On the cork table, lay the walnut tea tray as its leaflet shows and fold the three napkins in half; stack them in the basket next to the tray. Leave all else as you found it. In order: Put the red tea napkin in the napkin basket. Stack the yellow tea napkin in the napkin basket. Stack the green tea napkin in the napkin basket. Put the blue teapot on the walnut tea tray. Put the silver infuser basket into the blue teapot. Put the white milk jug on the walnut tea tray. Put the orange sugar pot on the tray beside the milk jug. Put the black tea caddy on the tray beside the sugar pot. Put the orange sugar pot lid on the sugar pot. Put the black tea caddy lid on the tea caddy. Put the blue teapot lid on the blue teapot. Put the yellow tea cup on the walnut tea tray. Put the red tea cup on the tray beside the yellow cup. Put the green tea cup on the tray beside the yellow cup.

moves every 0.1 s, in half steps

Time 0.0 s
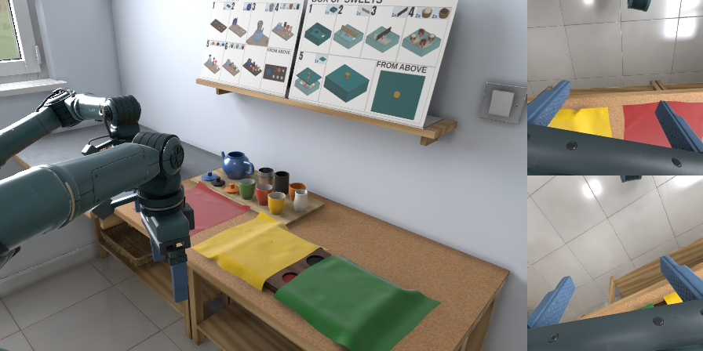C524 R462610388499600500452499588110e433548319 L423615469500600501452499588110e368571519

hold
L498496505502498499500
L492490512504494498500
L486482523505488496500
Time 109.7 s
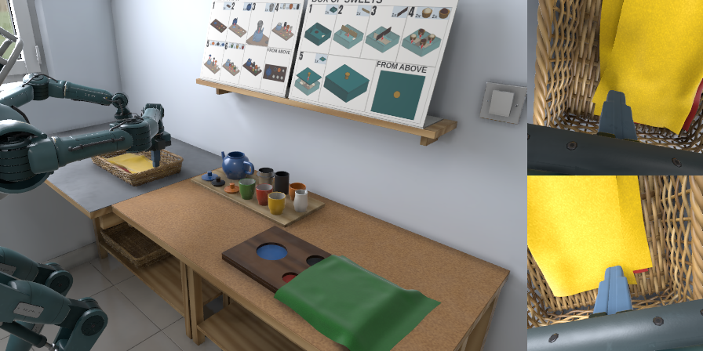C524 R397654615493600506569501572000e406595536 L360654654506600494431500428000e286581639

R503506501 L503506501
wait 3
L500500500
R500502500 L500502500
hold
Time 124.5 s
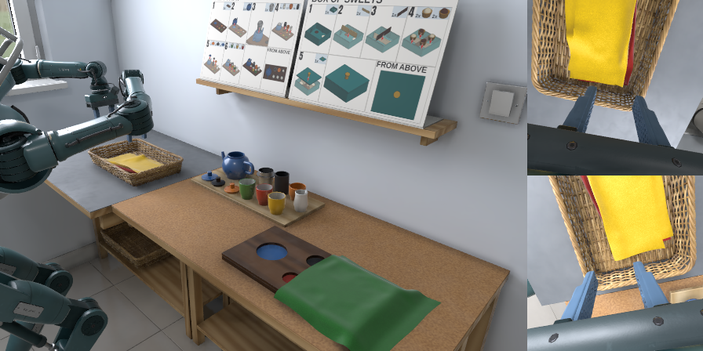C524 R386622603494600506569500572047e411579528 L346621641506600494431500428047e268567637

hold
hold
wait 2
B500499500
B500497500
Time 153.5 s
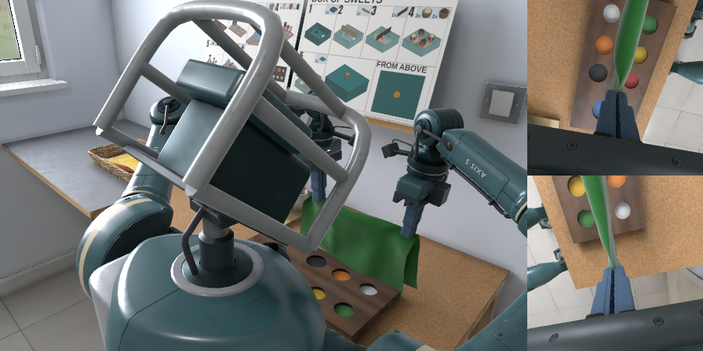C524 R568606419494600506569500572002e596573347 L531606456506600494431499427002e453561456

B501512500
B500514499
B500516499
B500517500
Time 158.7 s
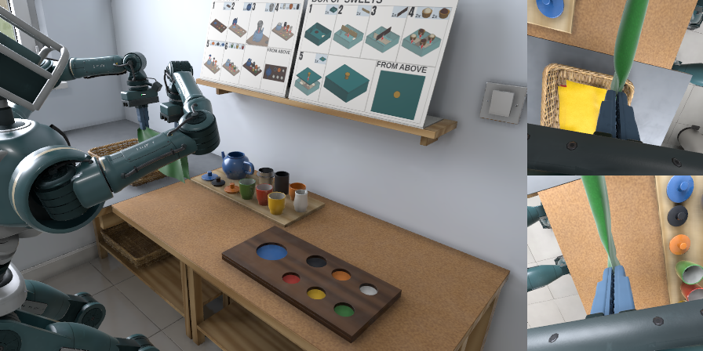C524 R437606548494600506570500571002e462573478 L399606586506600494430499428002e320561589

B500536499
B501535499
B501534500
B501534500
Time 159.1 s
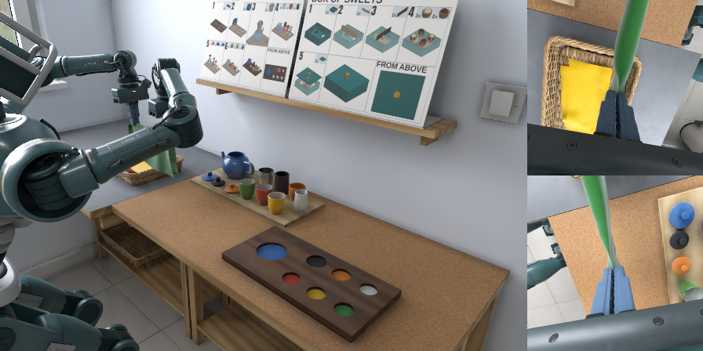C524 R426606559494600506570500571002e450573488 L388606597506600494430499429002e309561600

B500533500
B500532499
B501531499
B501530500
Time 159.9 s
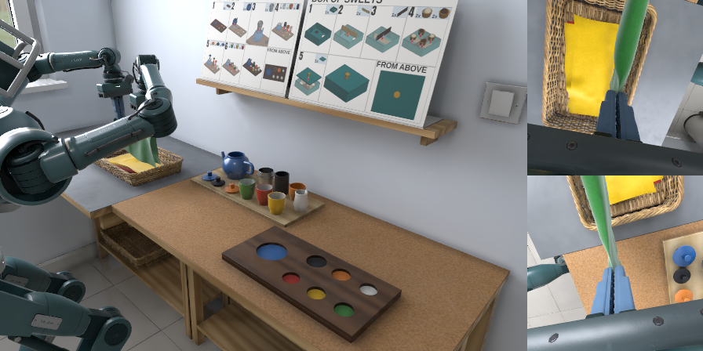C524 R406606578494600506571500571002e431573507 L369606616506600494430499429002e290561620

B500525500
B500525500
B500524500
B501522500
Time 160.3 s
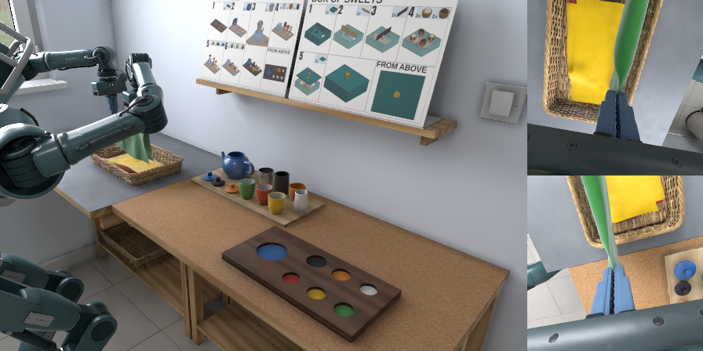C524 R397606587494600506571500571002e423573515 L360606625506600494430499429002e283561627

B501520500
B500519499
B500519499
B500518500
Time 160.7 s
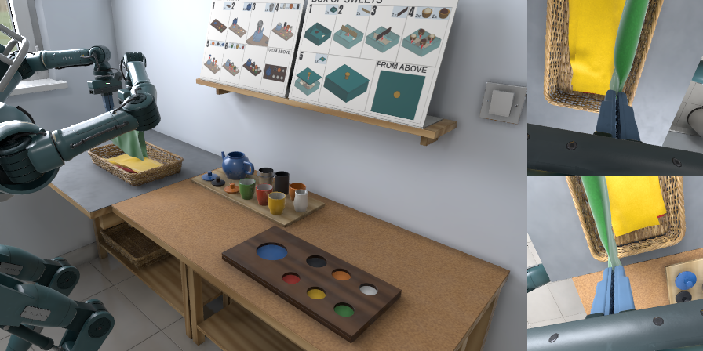C524 R391606593494600506571500571002e417573521 L354606631506600494430499429002e277561634

B500516500
B500515500
B501514500
B501512500
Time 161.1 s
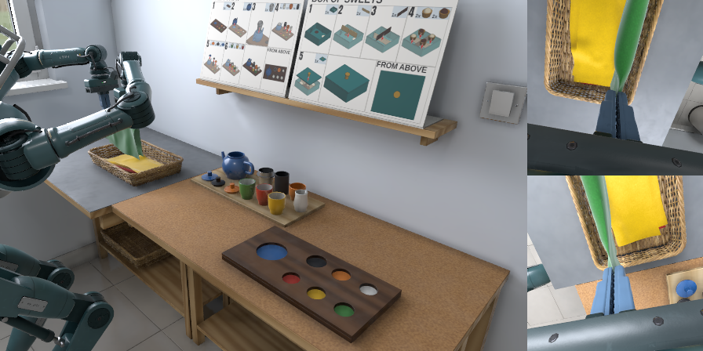C524 R386606598494600506571500571002e412573526 L349606636506600494430499429002e272561638

B500511500
B500510500
B500508500
B500507500
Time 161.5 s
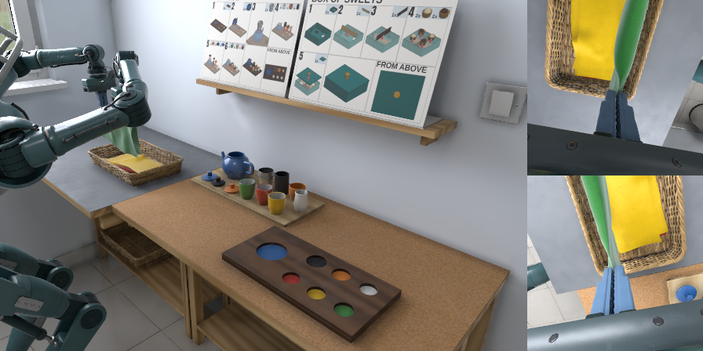C524 R384606601494600506571500571002e409573529 L347606639506600494430499429002e269561642

B500506500
B500504500
B500503500
hold
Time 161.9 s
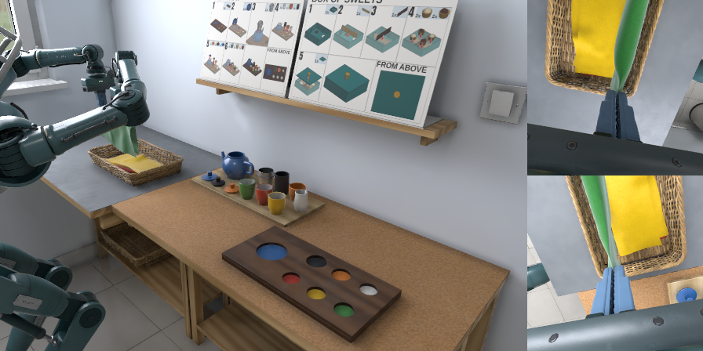C524 R382606603494600506571500571002e408573531 L345606640506600494430499429002e267561643

hold
hold
R503500503502500499500 L503500503502500499500
R508500508503500497500 L508500508503500497500
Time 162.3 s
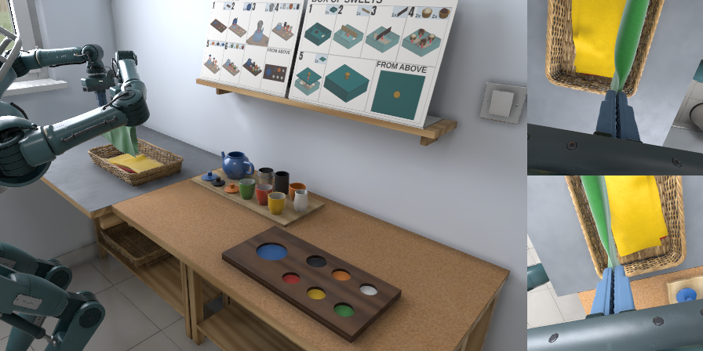C524 R382606603494600506571500571002e408573531 L345606641506600494430500429002e267561643

R514502511505500496500 L514502511505500496500
R517502514505500496500 L517502514507500495500
R523502518506500493500 L522502516506500493500
R524502520508498492500 L524502520507498491500
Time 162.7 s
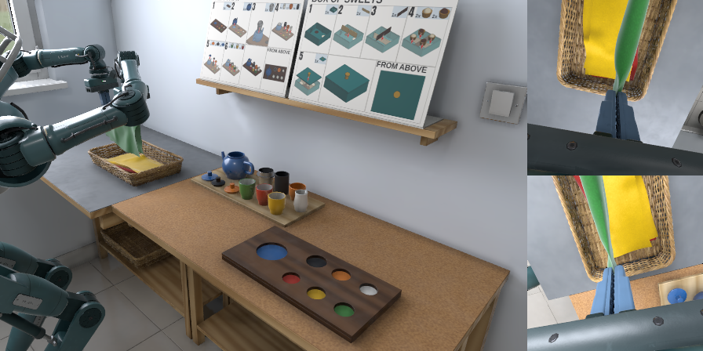C524 R386607606498599510571495571002e408573531 L349607644510599498430506429002e269561643

R525500522509498492500 L525502522509498492500
R525502522509500492500 L524502520509500492500
R527502521508500492500 L524502520509500492500
R525502522508500492500 L527502521507498491500
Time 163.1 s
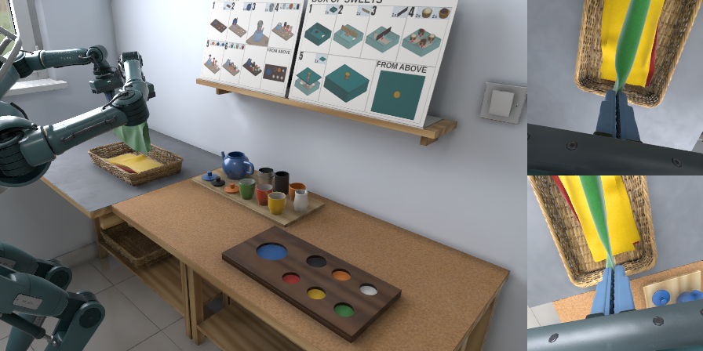C524 R392607611504599516569486571002e407573531 L354607649516599505431515429002e271562643

R525502522509498492500 L526502519508498492500
R526500519509498492500 L524502520509500492500
R526500519508500492500 L525500522509500492500
R525502522508500492500 L525500522509500490500
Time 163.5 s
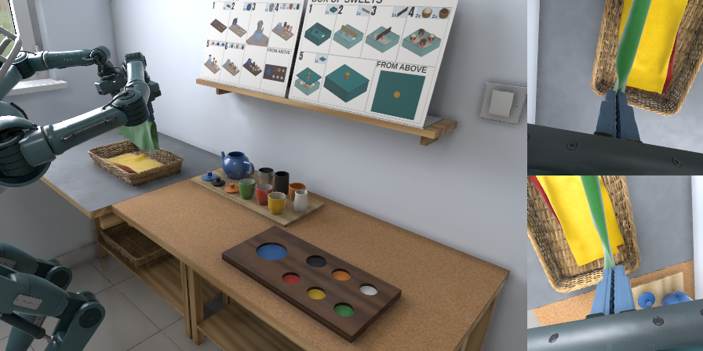C524 R397607615509597522568478570002e407574532 L359607653522597510432522430002e273562643

R525502522509500492500 L524502520507500491500
R524502520509500492500 L524502520508498492500
R524502520508500492500 L523506518508498492500
R521506519508498492500 L520510515508500492500
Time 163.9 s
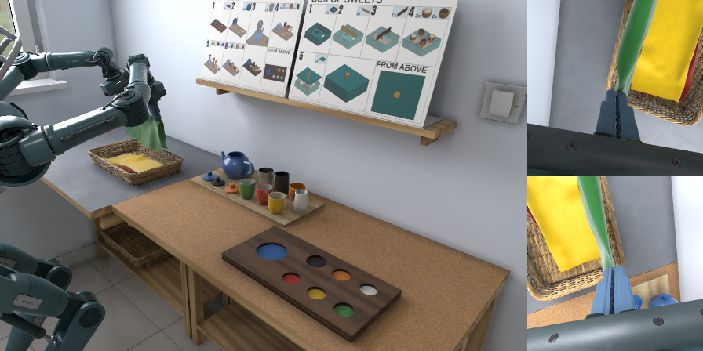C524 R402608620514595528566470569002e407574533 L364608657527595516434531431002e275563643

R517512514 L514516513e504502500
R514520511503500497500 L510522509e506502499
R510526509 L508526508
R506528508 L505528507
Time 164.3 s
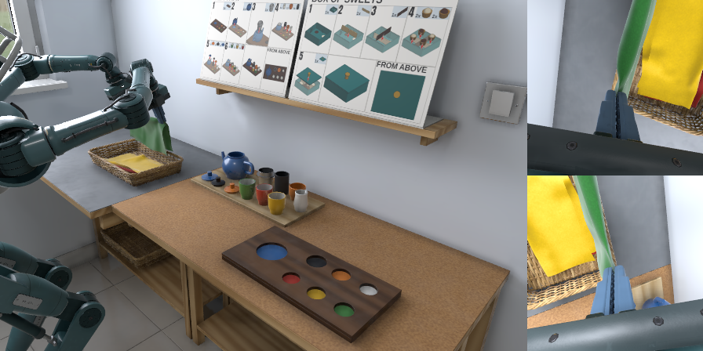C524 R406611623517594531565466568002e407576533 L367612660530594519435534432002e276565643

R505528507 L504528505
R506528504 L504528505
R503528503 L503528503
R502530504 L503528501
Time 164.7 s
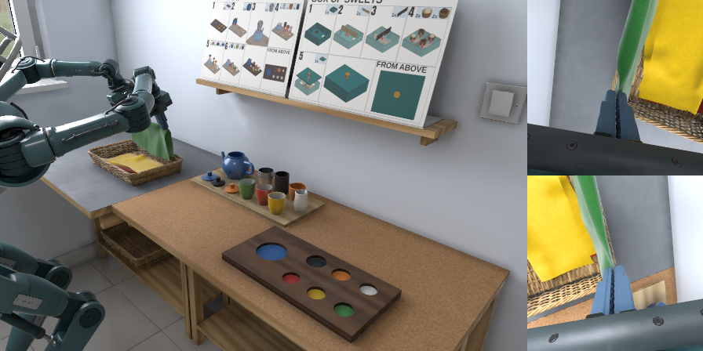C524 R407618624517593531565465568002e408580534 L368619661530594519435534432002e277567644

R501530502 L501528502
R502528499 L498528501
R498528496 L496526495
R493526494 L494524492
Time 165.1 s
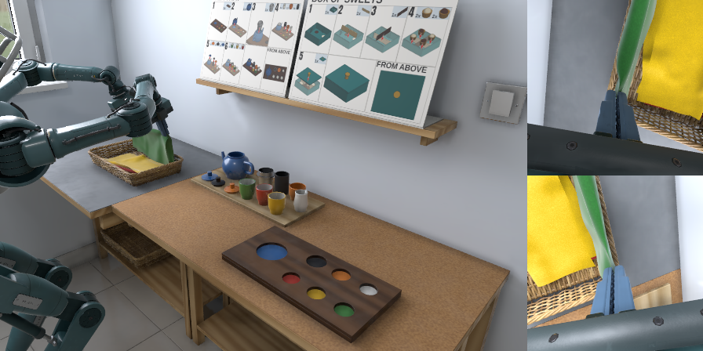C524 R407625624517593531565465568002e409583533 L368625661530594518435534432002e277570645

R489520490 L489520490
R487516486 L485516485
R484514483 L484512483
R481514482 L482512484
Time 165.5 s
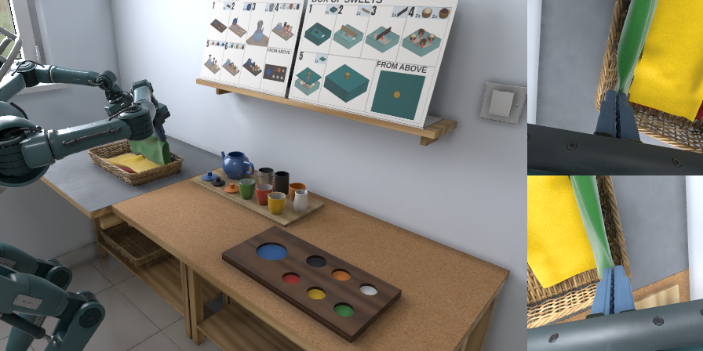C524 R404629621517593531564465568002e410584531 L365629658530594519435534432002e274571646

R480514480498500501500 L481512482
R480514480 L480512480
R480512480 L481512482
R482512479 L481512482
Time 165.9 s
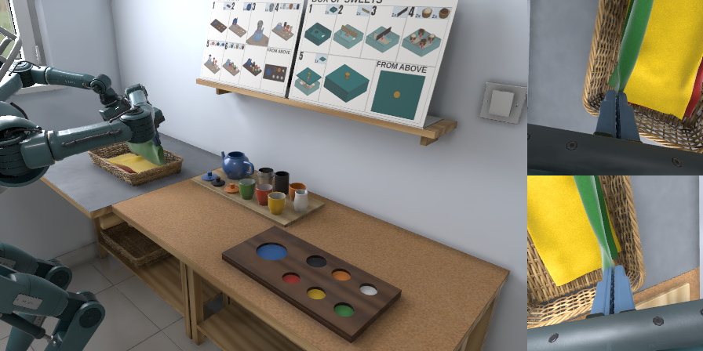C524 R399632617517594531565466568002e412586528 L361632653530594518435534432002e270571647

R484512483 L484510483
R485510485 L486510487
R489508490 L489508490e493494499
R494506492 L492504492
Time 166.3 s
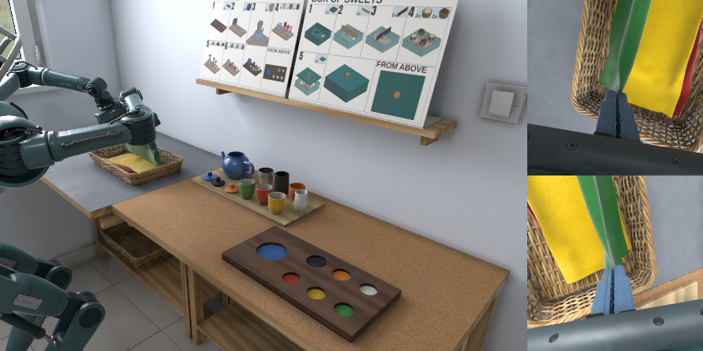C524 R396634614517594531565466568002e413586526 L358634650530594518435534432002e268571647

L496502495
hold
R498500501
hold
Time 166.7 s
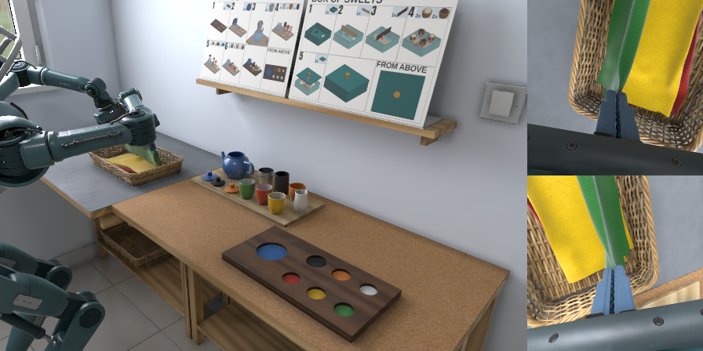C524 R396634613517594531565466568002e413587525 L357634650530594518435534432002e267571647

hold
hold
R499502498 L499502498
R497504497 L496506495
R493508494 L493508494500498500500
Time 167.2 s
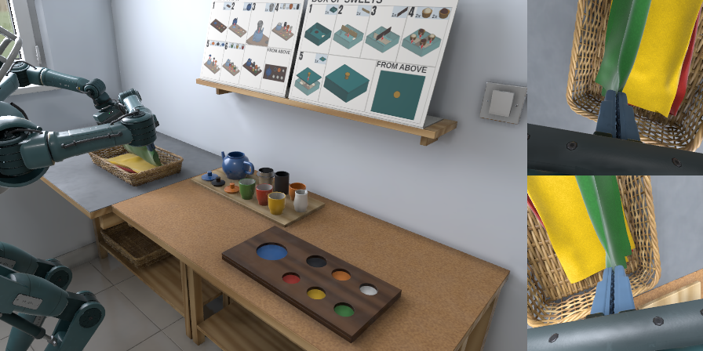C524 R395635612517594531565466568002e413587525 L357635649530594518435534432002e267571647

R492512491 L492510492
R491514489 L491514489
R488516488 L488516488
R486516487 L486516489
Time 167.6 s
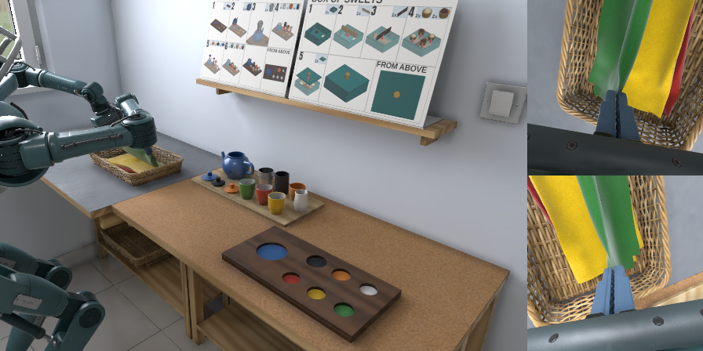C524 R393638610517594531565466568002e414588524 L354638646530594518435534432002e266572647

R488516488 L487516486
R488516488 L488516488
R488516488 L488516488501500502500
R489516490 L488518488
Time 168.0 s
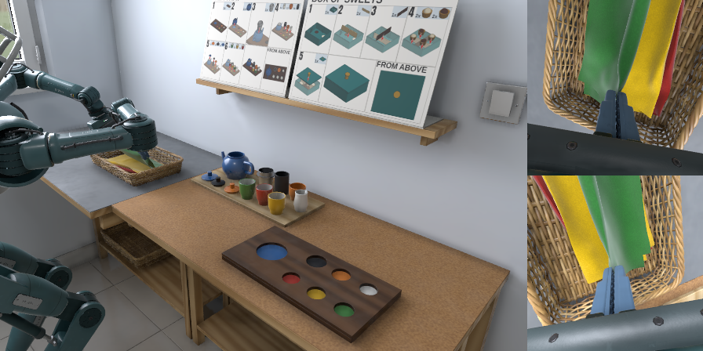C524 R390642607517594531565466568002e415590523 L352642643529594519435534432002e264573648

R489518490 L489518490
R489520490 L489518490
R489518490502500499500 L489518490
R491518489 L491520489
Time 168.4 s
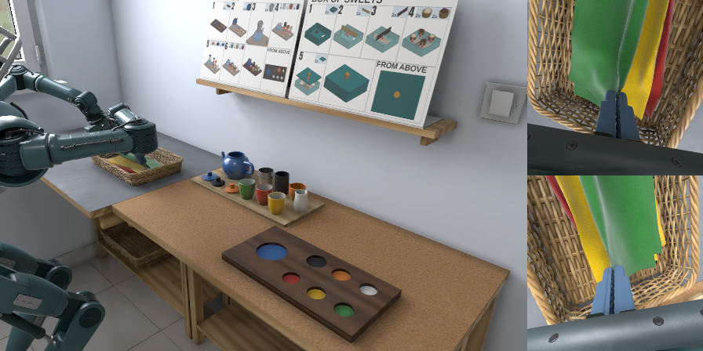C524 R388646605517593531565465568002e415592522 L349646641529594519435534432002e263574648

R491520489 L492520491
R492520491 L490518491
R490518491e500502500 L490518491
R492516491 L492516491
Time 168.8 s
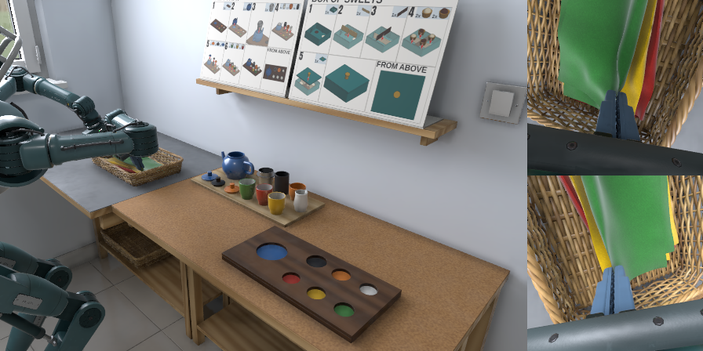C524 R386650603517593531565465568002e416593521 L348650639529594519435534432002e262576649

R492514492 L492516492
R493512494 L493512494
R497508497 L496508495
R499504498
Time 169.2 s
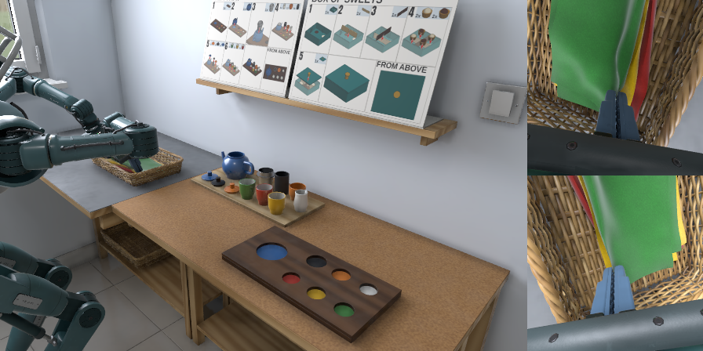C524 R385652601517593531565465568002e416594521 L346652638529594519435534432002e262577649

hold
L500500500502500499500
hold
hold
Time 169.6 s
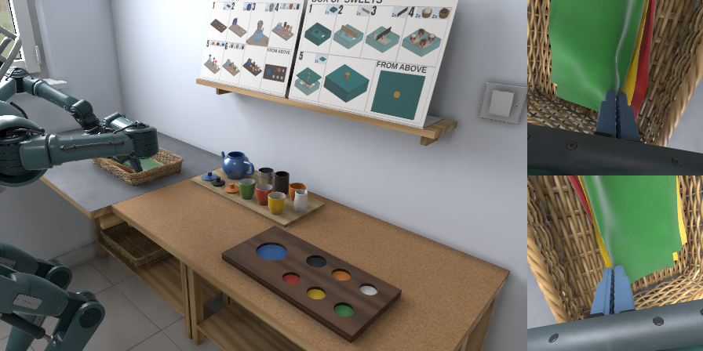C524 R385652601517593531565465568002e416594520 L346652638529594519435534432002e262577649

R499500498500502500510 L500498500500500500510
R499500498500502500511 L500498500500500500511
R497498499 L499498498
R497498499500500500508 L497498499500500500509
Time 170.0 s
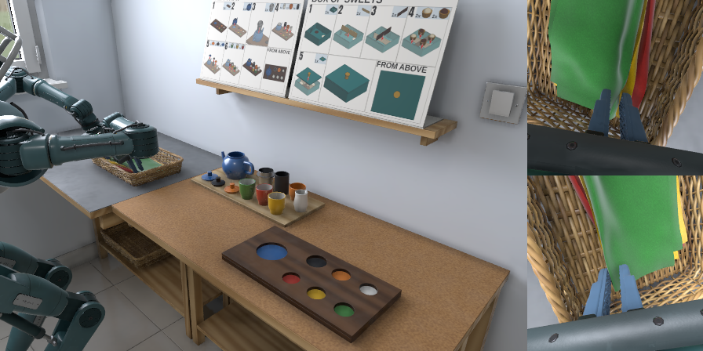C524 R384652601517593531565465567017e416594520 L346652637529594519435534432017e262577649

R497498497 L497498499
R497498497497500499503 L497498499499500498503
L497498499
R497500499500500500500
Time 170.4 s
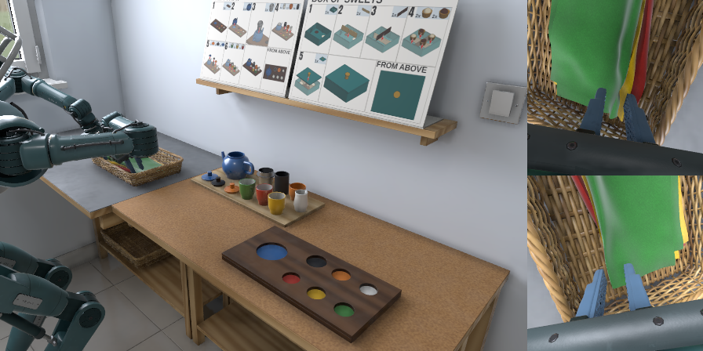C524 R384652601518594530565466568024e416594521 L345652637530593519436535432024e261577649

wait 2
L500500500
hold
R500498500 L500498500
R499492498 L499494498
R499486498500498500503 L498486496498500501503
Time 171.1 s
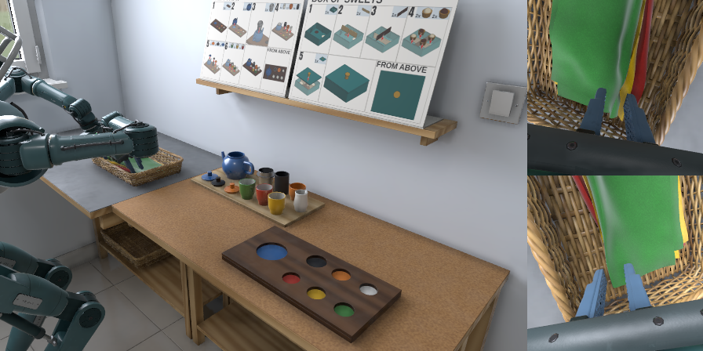C524 R383651600518594530565466568024e416594521 L345651637530593519436535432024e261576649

R498476496 L496476495e498484494
R496468495 L496468495
R497460497499500503500 L496462495499500503500
R500456500495500504507 L499458498496500506507
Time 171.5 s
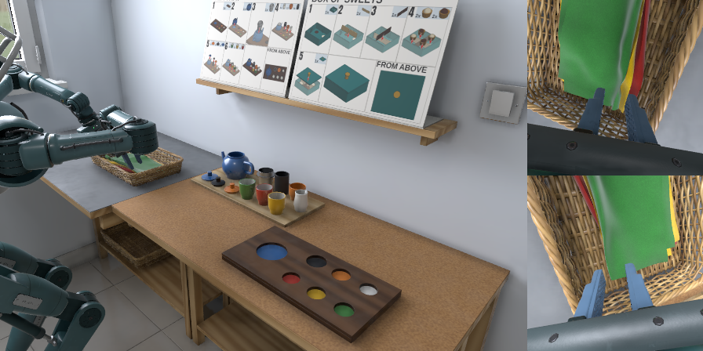C524 R383644599517594530565466568027e416590520 L345644636529594518435533431027e259573648

R505456502492500508500 L503458503492502508500
R505458507490500511505 L505456507490502511505
R508458508488500512500 L506458508488500512500
R508458508488500512505 L508458509488500512505
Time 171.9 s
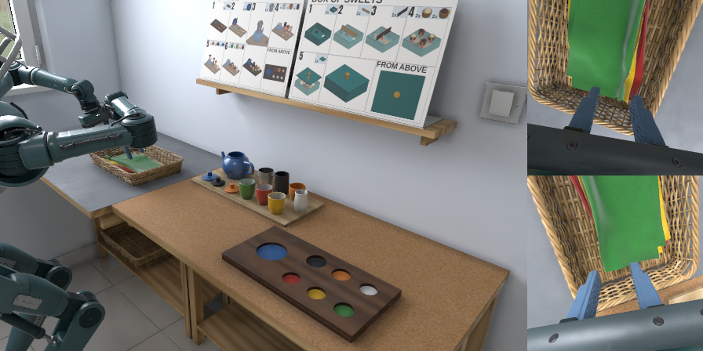C524 R384635601510597523567477571039e415586522 L345635637522597511433523429039e261570647

R508456508490500511500 L510456509488500512500
R508456508490498511505 L508456508488500512505
R508458509488498512500 L508458508490500511500e525482491
R508458509488500512504 L508460509490500511504e522480490
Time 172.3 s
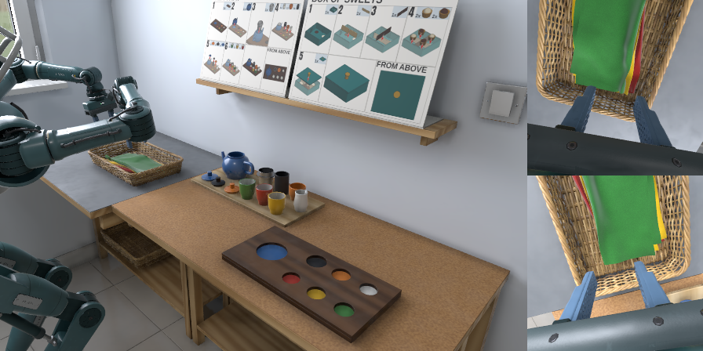C524 R386625603501599514568489573049e413582525 L347625639513599502432511428049e265566646

R506462508489500509500 L508462508489500509500
R507468506491500508500 L507466506491500508500
R504474505494500507500 L504476505494500507500
R503482503495500504500 L503484503495500504500
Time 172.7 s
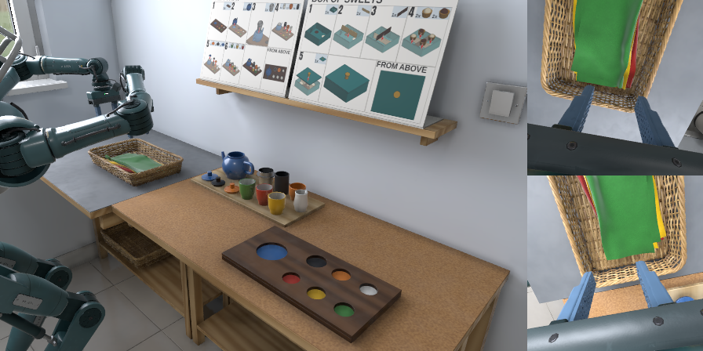C524 R387618604495600507569498573053e410579529 L349618641508600495431502427053e270564644

R501492502 L501490502
R501498502500500500503 L501498502
hold
hold
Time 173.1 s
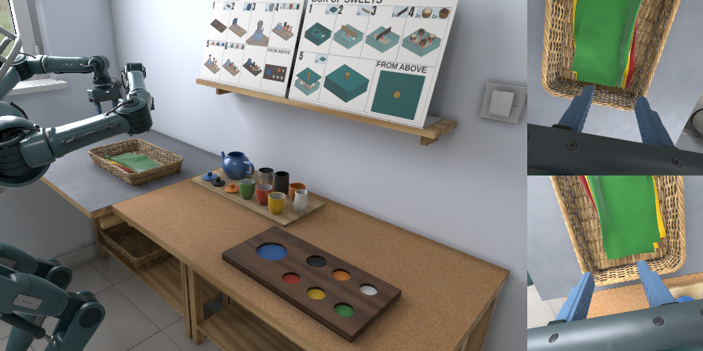C524 R387616604493600506568500573056e410579530 L349616641506600494431500427053e271564644

hold
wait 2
B500498500
B501495500
B501493500
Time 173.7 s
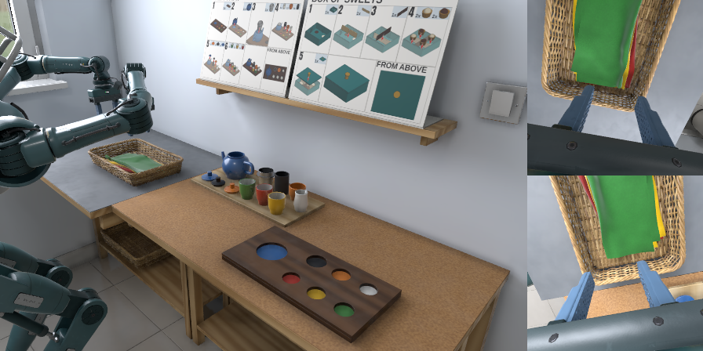C524 R388616604494600506568500573056e411579529 L350617641506600494431500427053e271564644

L500500500 B502491500
B502489500
B502486501
B503484501
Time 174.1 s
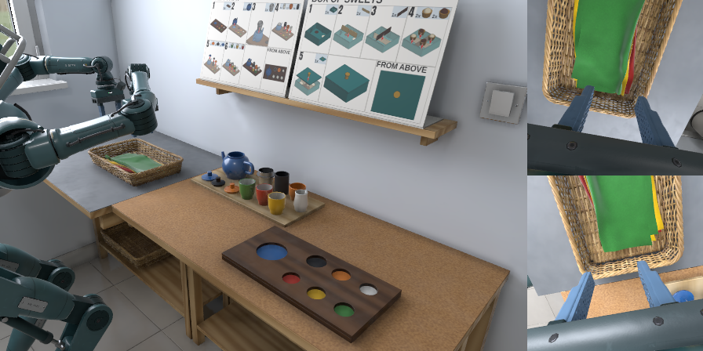C524 R392616601493600506568500573056e415579527 L354617638506600494431500427053e275564641

B503482500
B503480500
B504478501
B504476501
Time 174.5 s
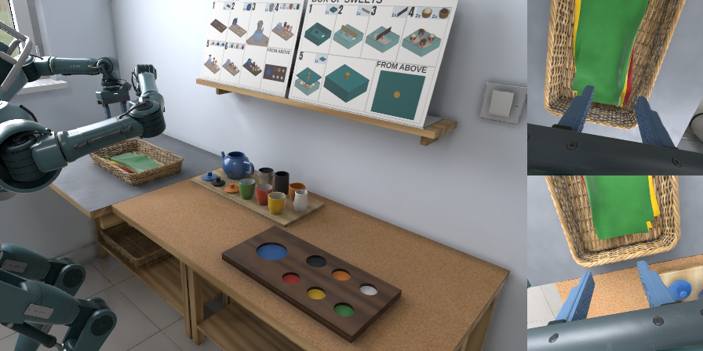C524 R399616596493600506568500573056e422579522 L361616633506600494431500427053e282564636

B505474500
B505472500
B505471501
B505470501
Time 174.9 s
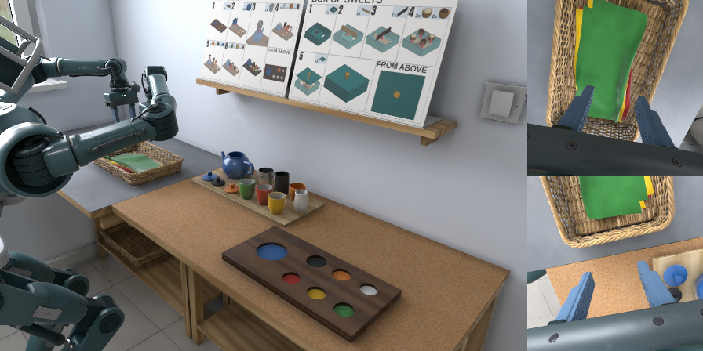C524 R410616589493600506568500573056e432579515 L371617626506600494432500427053e292564629

B505468501
B506466501
B506465501
B506465500
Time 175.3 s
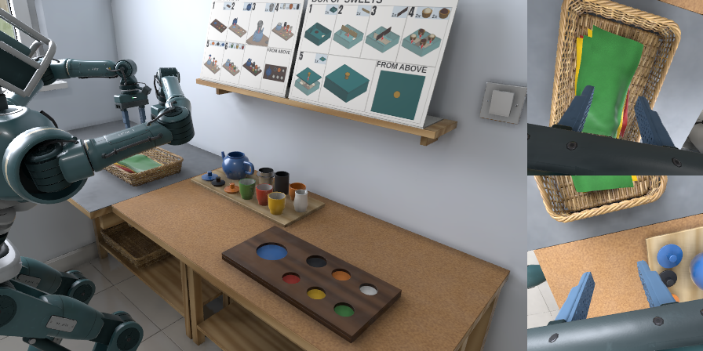C524 R422616581493600506568500573056e445579507 L383617618506600494432500427053e305564620

B506464501
B506462501
B507461501
B507461501
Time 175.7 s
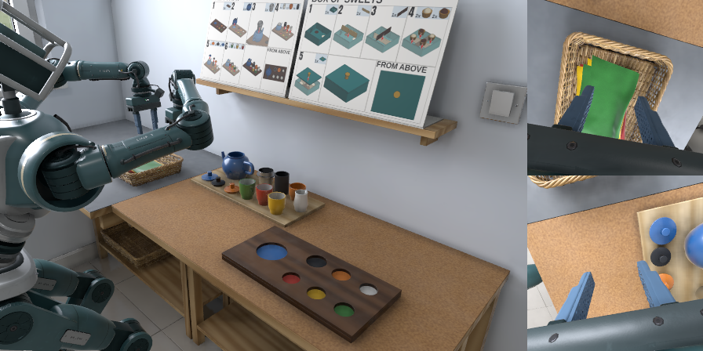C524 R436616572493600506568500574056e459579497 L397616608506600494432500427053e318564610

B507462501
B507461501
B507461501
B506460501
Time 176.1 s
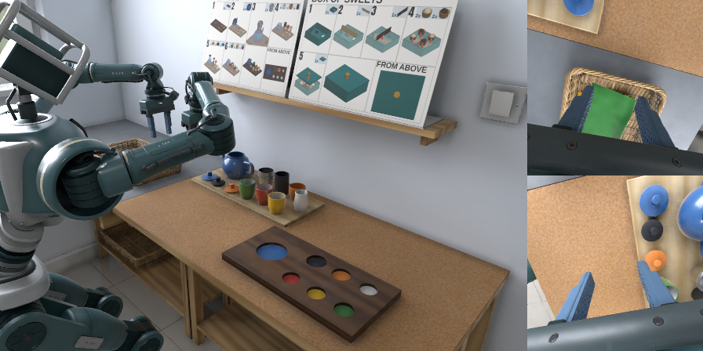C524 R450616562493600506567500574056e473579488 L411617599506600494432500426053e333564601

B506461500
B507461501
B507461501
B506462501
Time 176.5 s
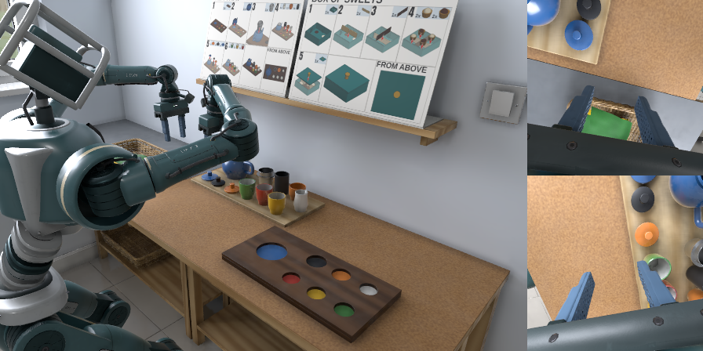C524 R465617553493600506567500574056e488579478 L426617589506600494432500426053e347564591

B506463501
B506464501
B506464501
B506465500
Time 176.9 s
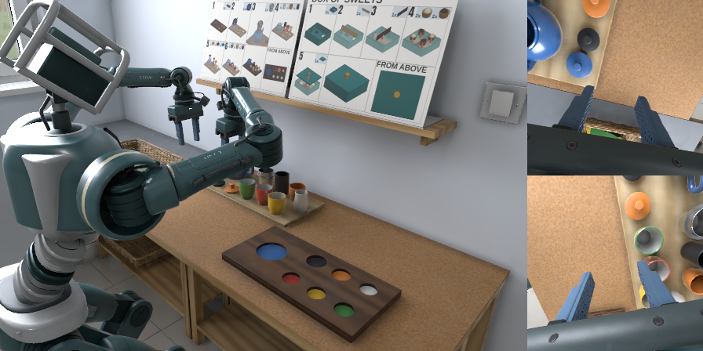C524 R478616544493600506567500574056e502579469 L439617580506600494433500426053e360564581

B506467500
R500500500 B506468501
B505470501
B505471501
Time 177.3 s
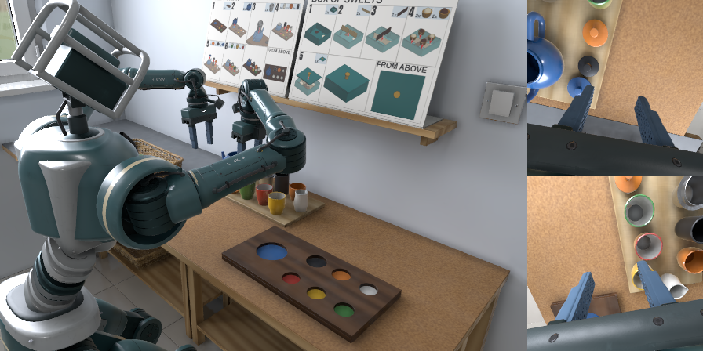C524 R489616537493600506567500574056e514579462 L450617573506600494433500426053e372564573

B505473501
B504475501
B504476500
B504478500
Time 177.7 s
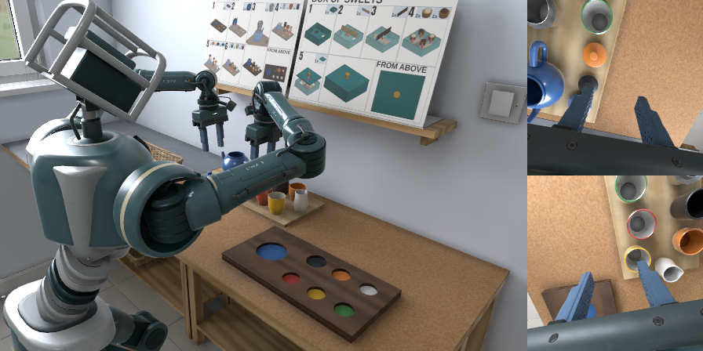C524 R500616530493600506567500574056e524579455 L460616566506600494433500426053e382564567

B503480500
B503483500
B503485501
B502487501
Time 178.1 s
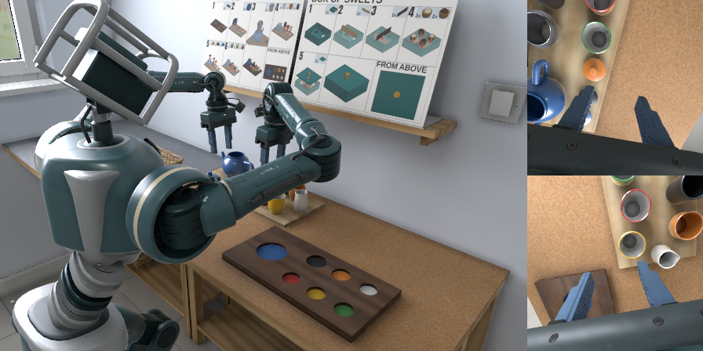C524 R507616525493600506567500575056e530579451 L467616561506600494433500426053e388564562

B502489500
B502491500
B501493500
B500495500
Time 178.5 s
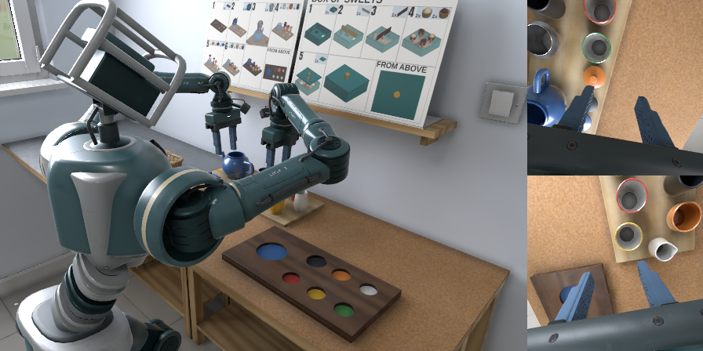C524 R510616523493600506567500575056e534579449 L470617559506600494433500426053e392564560

hold
hold
hold
R504500494500502500500 L501500502500496500500
